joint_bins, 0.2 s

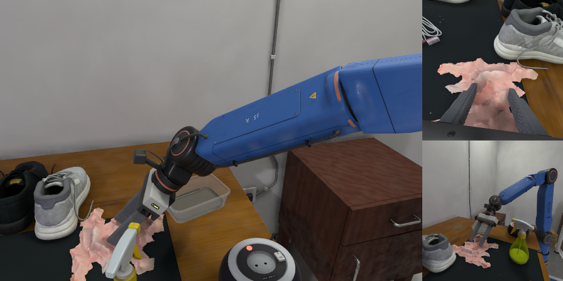R joints 48 8 114 -130 -31 -73, 821 -529 35, 66 -15 -74, -23 -97 -1, 64. Camera 772 84 562, -25 -86 -45, -96 27 1

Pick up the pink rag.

128 128 128 128 128 128 48
